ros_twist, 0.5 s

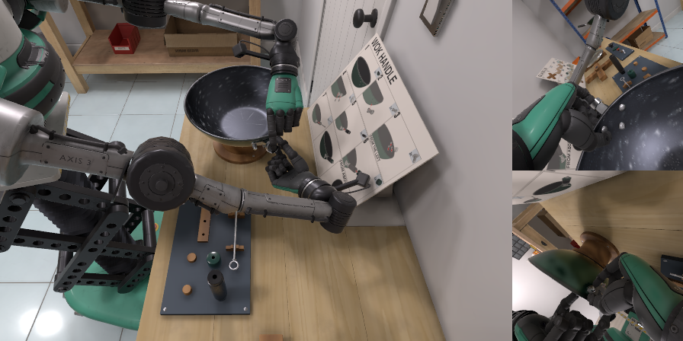R 526 -148 134, -25 87 43, -11 41 -91, 6, tips 16 32 124, 16 60 125, 7 45 64, -10 42 58, -22 41 53. L 518 -148 154, -10 -26 -96, 34 90 -28, 31, tips 17 -16 124, 15 -79 125, 6 -45 63, -10 -43 56, -22 -42 51. Base. Camera 341 -604 646, 17 60 -78, 96 -29 -1

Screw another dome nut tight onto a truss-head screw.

right_twist: {linear: {x: 0.003, y: 0.000, z: -0.001}, angular: {x: 0.06, y: -0.17, z: -0.07}}
right_gripper: {position: 0.006}
right_thumb: {thumb_x: 0.000, thumb_y: 0.000, thumb_z: 0.000}
right_index: {index_x: 0.000, index_y: 0.000, index_z: 0.000}
right_middle: {middle_x: 0.000, middle_y: -0.003, middle_z: 0.009}
right_ring: {ring_x: 0.000, ring_y: -0.001, ring_z: 0.009}
right_little: {little_x: 0.000, little_y: -0.001, little_z: 0.007}
left_twist: {linear: {x: 0.000, y: 0.000, z: 0.000}, angular: {x: 0.00, y: 0.00, z: 0.00}}
left_gripper: {position: 0.016}
left_thumb: {thumb_x: 0.000, thumb_y: 0.000, thumb_z: 0.000}
left_index: {index_x: 0.000, index_y: 0.000, index_z: 0.000}
left_middle: {middle_x: 0.000, middle_y: 0.000, middle_z: 0.000}
left_ring: {ring_x: 0.000, ring_y: 0.000, ring_z: 0.000}
left_little: {little_x: 0.000, little_y: 0.000, little_z: 0.000}
cmd_vel: {linear: {x: 0.000, y: 0.000}, angular: {z: 0.000}}
